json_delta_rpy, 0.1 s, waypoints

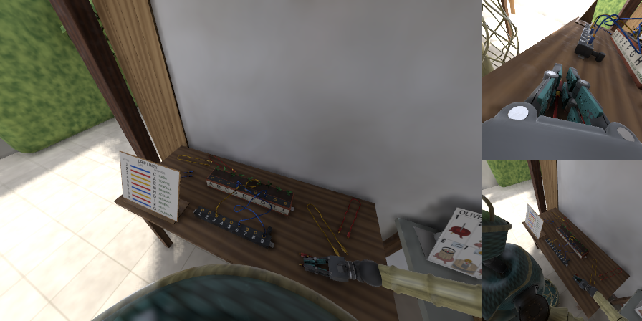R 457 -160 30, -16 93 -34, 98 17 1, 12. Base. Head 23 42. Camera 127 31 862, 69 29 -66, 39 -92 0

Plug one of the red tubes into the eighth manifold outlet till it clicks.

{"arm": {"position": {"x": 2.3, "y": -0.9, "z": 9.5}, "rotation": {"roll": -0.3, "pitch": -0.2, "yaw": 0.4}, "grip": 0.00}, "base": {"forward": 0.3, "left": 0.0, "turn_left": 0.0}, "head": {"pan": -0.4, "tilt": 0.0}}
